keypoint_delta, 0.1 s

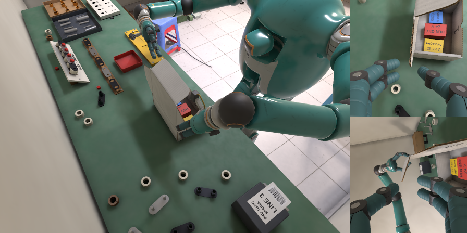R -78 507 668, 31 12 -94, 7 99 15, 28, tips 0 -23 145, 12 21 146, -12 22 146. L 42 541 342, -35 86 38, 83 10 55, 28, tips 0 23 146, 12 -22 147, -12 -22 146. Base. Camera 751, 0 82 57, 100 1 0

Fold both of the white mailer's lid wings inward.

R472483505530527511509517511t500500500i500500500m500500500 L500501499503500503496499498t500500500i500499500m500500500 B500500500
